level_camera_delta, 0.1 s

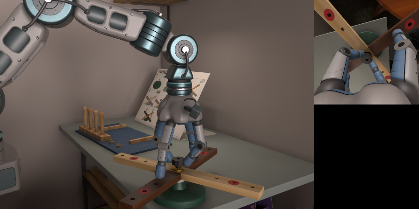R 50 256 693, 0 100 0, -88 0 47, 24, tips 0 -21 156, 97 0 155, 0 22 157, -97 0 156. Camera 353, 0 17 98, 100 1 0

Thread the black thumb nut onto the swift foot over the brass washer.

R501500500500502500485t500510495m500483492r500500500
